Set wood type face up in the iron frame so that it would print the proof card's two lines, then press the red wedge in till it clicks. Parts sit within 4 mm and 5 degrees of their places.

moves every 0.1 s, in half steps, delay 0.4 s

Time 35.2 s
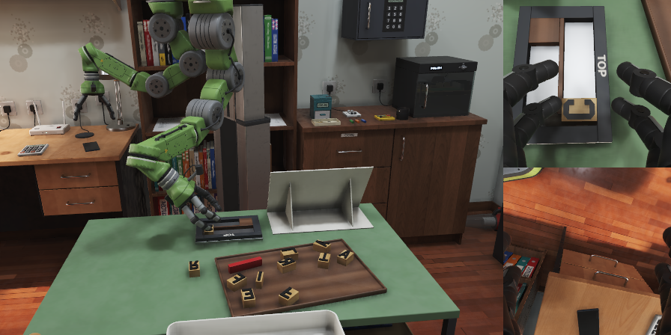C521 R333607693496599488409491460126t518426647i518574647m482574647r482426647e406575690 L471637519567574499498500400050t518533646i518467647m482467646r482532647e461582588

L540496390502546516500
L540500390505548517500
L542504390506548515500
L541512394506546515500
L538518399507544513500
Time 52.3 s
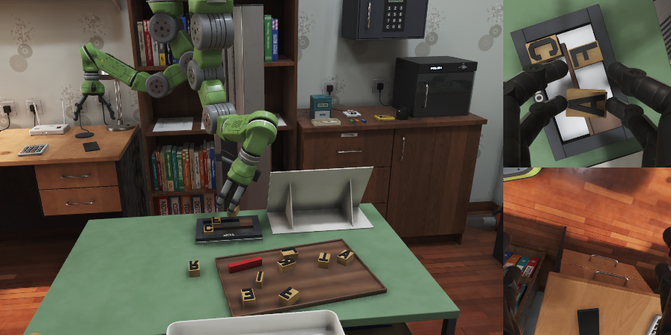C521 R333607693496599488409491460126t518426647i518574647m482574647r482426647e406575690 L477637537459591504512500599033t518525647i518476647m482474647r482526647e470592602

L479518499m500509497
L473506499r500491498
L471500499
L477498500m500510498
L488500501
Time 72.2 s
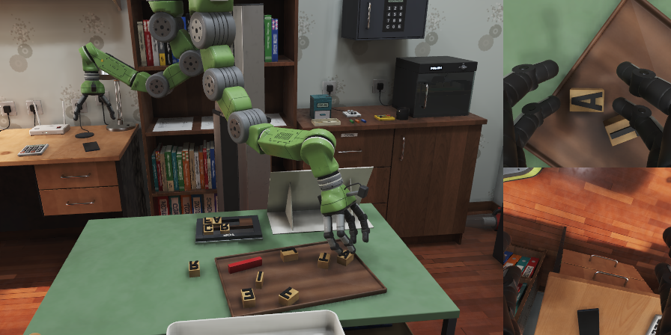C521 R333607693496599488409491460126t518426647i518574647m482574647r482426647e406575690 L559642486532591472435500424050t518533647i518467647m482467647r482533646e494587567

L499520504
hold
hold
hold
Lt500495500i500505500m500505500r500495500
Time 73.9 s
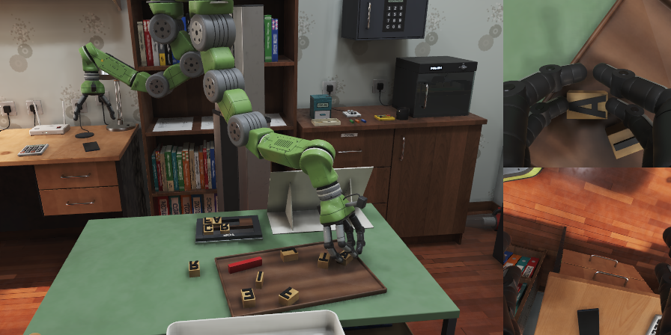C521 R333607693496599488409491460126t518426647i518574647m482574647r482426647e406575690 L558649486532591472435500424002t518511643i518494640m482475646r482526646e494589567

L472456513500462500500m500503499
L458462519500442500500i500499500r500496499
L448472524500428500500m500504499r500496499
L445480527502420499500
L445486527502418501500m500505499r500495499
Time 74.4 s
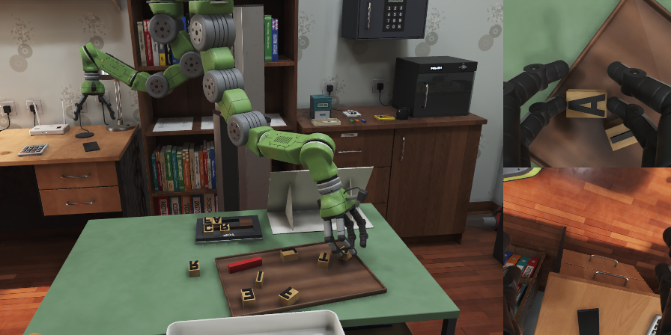C521 R333606693496599488409491460126t518426647i518574647m482574647r482426647e406575690 L557643487534591474440500420033t518525647i518476647m482473647r482526647e492589567

L445488527501418502500
L447490526500418500500
L447492526502418499500m500506499
L447492526502418501500
L447492528502420501500m500506498r500494498
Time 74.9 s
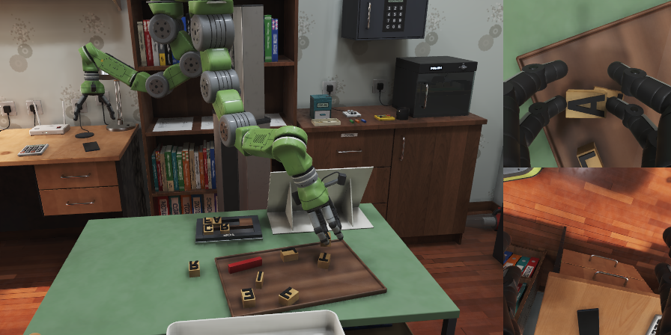C521 R333607693496599488409491460126t518426647i518574647m482574647r482426647e406575690 L542637494542591503509499400034t518525647i518475647m482473647r482526647e486588563

L447492528502418501500m500507498
L447494528501418502500
L447494528501418502500
L450496530501418502500m500507498
L450496530502418499500r500493499
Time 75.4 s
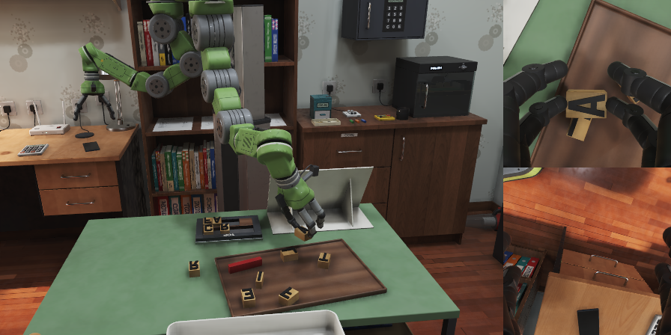C521 R333607693496599488409491460126t518426647i518574647m482574647r482426647e406575690 L530635501532591528567499426034t518525647i518475647m482474647r482526647e485583556

L448498532502418501500m500508498
L449496534501418502500
L449498534501418502500r500492498
L448498532501420502500
L449500534501420502500
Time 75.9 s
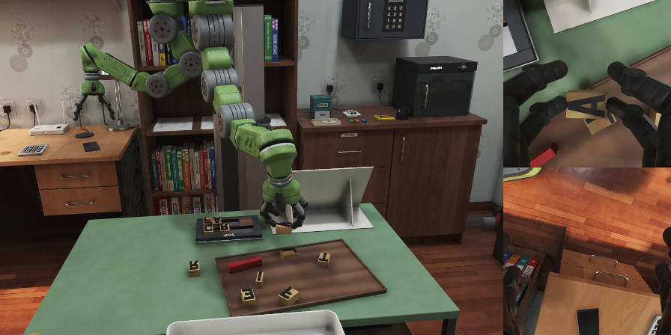C521 R333607693496599488409491460126t518426647i518574647m482574647r482426647e406575690 L515635508505591542599499489034t518525647i518475647m482474647r482526647e486576555

L449502534501418502500m500508498r500491498
L449502534501418502500
L449504534501418502500m500509498e477530572
L447506535501420502500e471532580
L447508535501420502500e466534585
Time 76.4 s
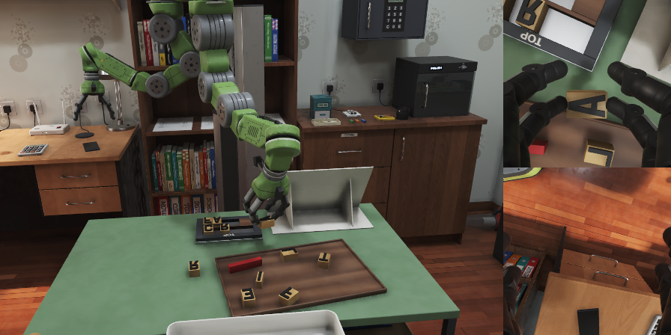C521 R333607693496599488409491460126t518426647i518574647m482574647r482426647e406575690 L500635516474591532577500564034t518525647i518475647m482474647r482526647e485575567

L449510534501424502500r500490497
L454514531501430502500
L464524522501446504500
L480534511501470502500m500510498
L488534503
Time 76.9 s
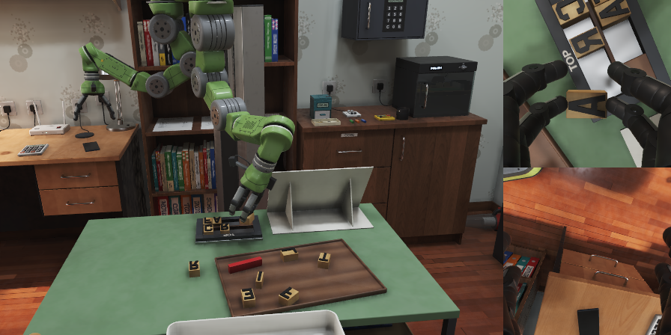C521 R333607693496599488409491460126t518426647i518574647m482574647r482426647e406575690 L486636524459591506516501599034t518525647i518475647m482474647r482526647e477585588

L483522498r500490498
L474510496m500511498
L470504497
L475500500
L488498501501500502500r500489497
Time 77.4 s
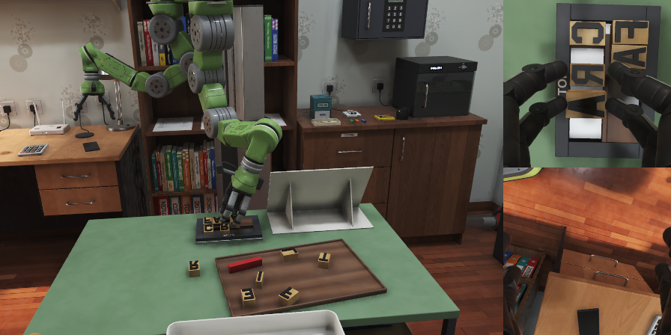C521 R333607693496599488409491460126t518426647i518574647m482574647r482426647e406575690 L480643526458591496491500600034t518525647i518475647m482474647r482525646e472592598

Lm500511497
hold
L502500501
Lm500512497r500488497
hold
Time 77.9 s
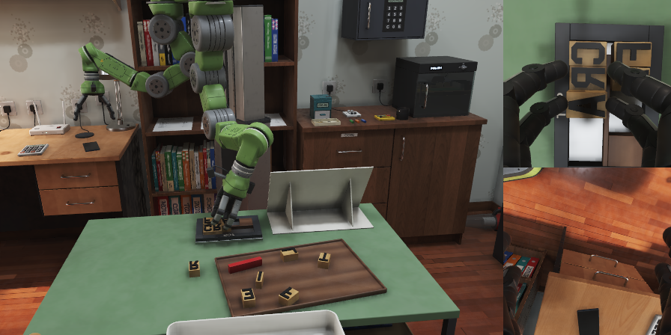C521 R333607693496599488409491460126t518426647i518574647m482574647r482426647e406575690 L474644526458591496491500600034t518525647i518475647m482474647r482526647e471593599

L502500501
Lm500512496
hold
Lr500487497
hold
Lr500487496
L500500500500502500500
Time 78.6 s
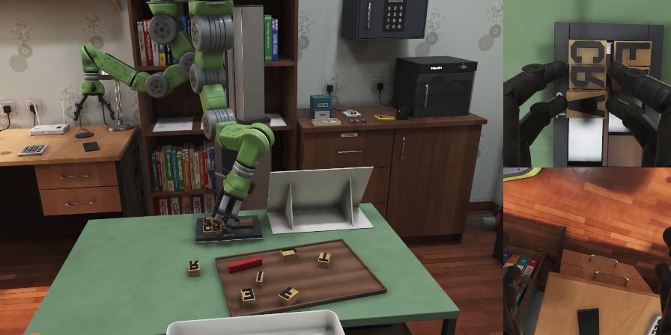C521 R333607693496599488409491460126t518426647i518574647m482574647r482426647e406575690 L474644526458591496491500600034t518525647i518475647m482475647r482526647e471593599

L500502500m500512496
L501506502500502500500m500513496r500487496
L501510502
L501512502
L501512502r500487496
L501512502
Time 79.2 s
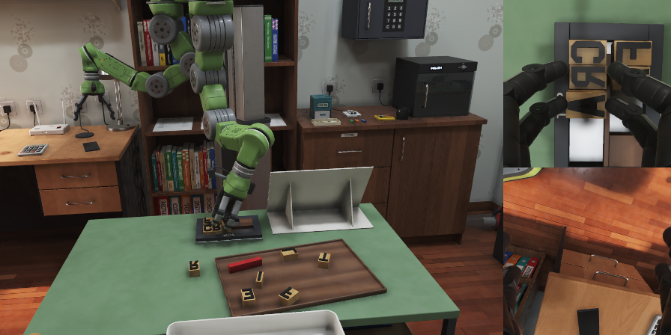C521 R333607693496599488409491460126t518426647i518574647m482574647r482426647e406575690 L474645526458591497492500600034t518525647i518475647m482474646r482525647e471593598

Lr500486496
L500502500m500514497
L500500500
hold
hold
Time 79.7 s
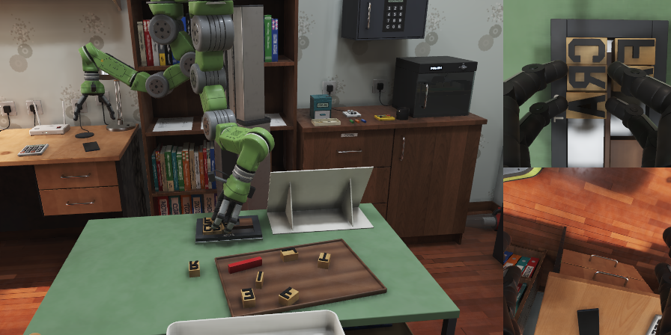C521 R333607693496599488409491460126t518426647i518574647m482574647r482426647e406575690 L474647526458591497492500600034t518525647i518475647m482475646r482526646e471594599

hold
Lr500485496
hold
Lt500504500i500496500m500509497r500490497
Lt500508500i500492500m500504498r500495498
Lm500503498r500496498
Lm500502498r500497498
Lm500501499r500498499
Lm500500499r500500499
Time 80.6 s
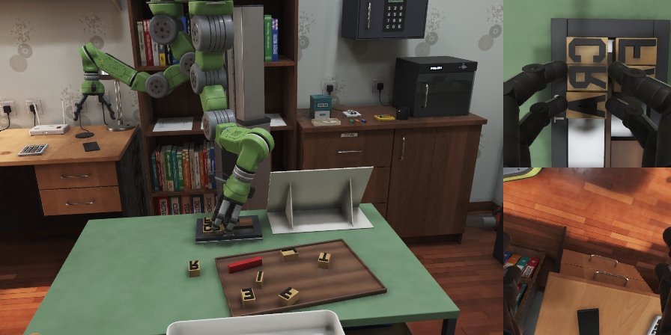C521 R333607693496599488409491460126t518426647i518574647m482574647r482426647e406575690 L474647526458591497492500600040t518528647i518472647m482474646r482526646e471594599

Lm500499500r500501500
Lm500498500r500502500
Lr500503501
Lm500496501r500504501
L502492501m500496501r500504501
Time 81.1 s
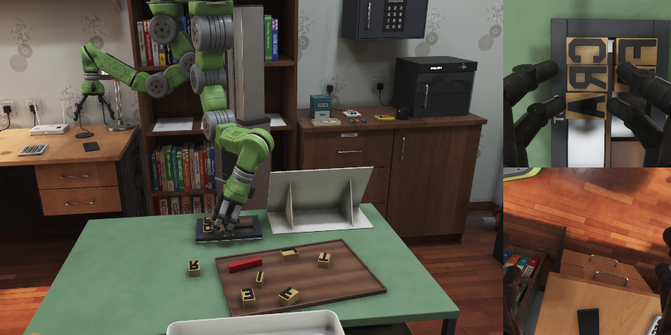C521 R333607693496599488409491460126t518426647i518574647m482574647r482426647e406575690 L474648526458591497492500600050t518533647i518467647m482472645r482527645e471594599

L501478502r500504501
L505464495495500497500
L512452476484500494500
L525452452474500486500
L537462426464500474500
